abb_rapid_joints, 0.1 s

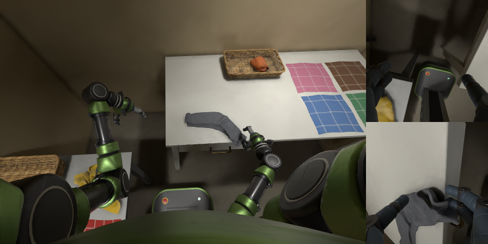R joints 45 -23 105 77 -48 93, 425 -367 832, 57 4 -82, -82 -5 -58, 60, tips 0 -39 146, 12 38 146, -12 38 146. L joints 12 9 107 44 -111 106, 507 239 948, 0 0 -100, 17 -98 0, 116, tips 0 67 145, 12 -66 147, -12 -66 147. Torso joints 677. Base. Head -3 62. Camera 97 -3 1663, 47 -2 -88, -5 -100 0
T_ROB_R: MoveAbsJ [45.2,-22.7,104.9,77.1,-48.5,93.2], vmax, fine, tool0;
T_ROB_R: g_MoveTo 59.6;
T_ROB_R: Set_thumb [0.0,-38.9,145.6];
T_ROB_R: Set_index [11.5,37.9,146.2];
T_ROB_R: Set_middle [-11.5,37.8,146.4];
T_ROB_L: MoveAbsJ [12.0,9.4,106.7,43.6,-111.0,106.2], vmax, fine, tool0;
T_ROB_L: g_MoveTo 116.3;
T_ROB_L: Set_thumb [0.0,67.5,145.5];
T_ROB_L: Set_index [11.5,-65.9,146.5];
T_ROB_L: Set_middle [-11.5,-66.0,146.6];
Set_torso [676.8];
Set_base [0.0,0.0,0.0];
Set_head [-3.0,62.0];

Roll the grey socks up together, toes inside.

T_ROB_R: MoveAbsJ [45.1,-22.9,105.5,76.7,-48.4,93.5], vmax, fine, tool0;
T_ROB_R: g_MoveTo 60.5;
T_ROB_R: Set_thumb [0.0,-39.5,145.6];
T_ROB_R: Set_index [11.5,38.2,146.3];
T_ROB_R: Set_middle [-11.5,38.1,146.4];
T_ROB_L: g_MoveTo 115.9;
T_ROB_L: Set_thumb [0.0,67.4,145.5];
T_ROB_L: Set_index [11.5,-66.3,146.6];
T_ROB_L: Set_middle [-11.5,-66.4,146.7];
Set_base [-0.1,0.0,0.0];
